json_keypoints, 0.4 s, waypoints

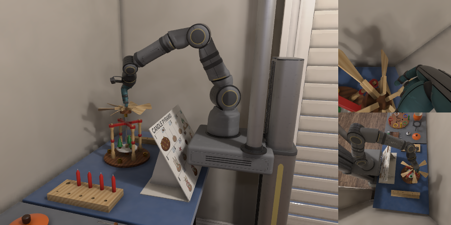R 527 -37 282, 0 -1 -100, 56 -83 1, 47, tips 13 -1 104, 13 80 105, 5 37 62. Base. Camera -5 1032 537, 27 -93 -25, -96 -28 0
{"arm": {"points": [527.3, -35.7, 401.9, 508.7, -9.1, 281.7, 546.2, -64.1, 282.1], "thumb": [13.2, -1.0, 104.1], "index": [12.7, 79.8, 105.1], "middle": [5.2, 36.6, 62.1]}, "base": [0.0, 0.0, 0.000]}

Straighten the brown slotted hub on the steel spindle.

{"arm": {"points": [527.1, -36.2, 370.7, 507.8, -8.5, 250.9, 545.3, -63.2, 250.5], "thumb": [13.1, -0.9, 104.1], "index": [12.8, 79.9, 104.9], "middle": [5.2, 36.6, 62.2]}, "base": [0.1, -0.1, 0.000]}
